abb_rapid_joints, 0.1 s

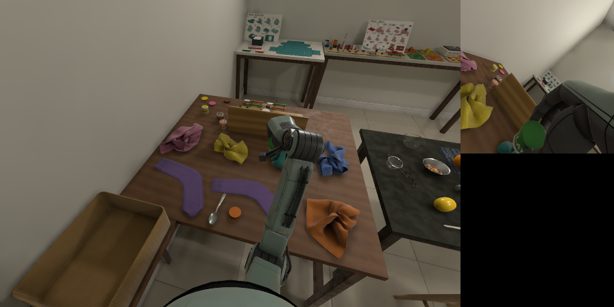R joints 24 30 122 21 -93 -22, 675 -165 254, 41 -11 -91, 91 15 39, 39, tips 19 26 148, 30 85 150, 8 84 149, -13 51 67. Torso joints 555. Base. Head 0 44. Camera 111 0 739, 72 0 -70, 0 -100 0
MoveAbsJ [24.3,29.5,122.1,21.0,-92.9,-21.9], vmax, fine, tool0;
g_MoveTo 39.4;
Set_thumb [19.2,25.6,148.5];
Set_index [30.5,84.7,149.7];
Set_middle [8.0,83.5,149.3];
Set_ring [-13.4,51.3,67.2];
Set_torso [555.1];
Set_base [0.0,0.0,0.0];
Set_head [0.0,44.1];

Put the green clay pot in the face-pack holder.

MoveAbsJ [24.2,29.6,121.8,20.9,-92.9,-21.9], vmax, fine, tool0;
g_MoveTo 24.5;
Set_thumb [21.4,52.0,142.2];
Set_index [29.0,70.8,146.7];
Set_middle [7.7,71.7,145.3];
Set_ring [-13.4,50.5,67.7];
Set_base [35.4,0.2,0.9];
